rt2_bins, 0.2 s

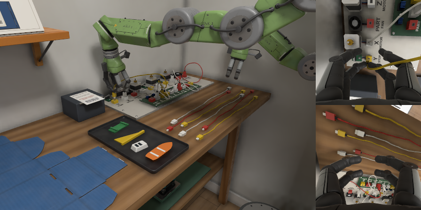R 403 -183 88, 12 12 -99, -34 94 7, 27, tips 18 -21 130, 18 22 131, -18 21 131, -18 -21 131. L 712 231 69, 9 -21 -97, -100 -1 -9, 38, tips 18 31 147, 18 -23 147, -18 -11 144, -18 6 142. Base. Camera -28 831 416, 60 -69 -41, -75 -66 1

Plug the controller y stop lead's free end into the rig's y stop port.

0 128 128 128 128 128 128 200 128 128 128 128 128 128 128 128 128 128 128 128 128 128 128 128 128 128 179 128 128 128 128 128 128 128 128 128 128 128 128 128 128 128
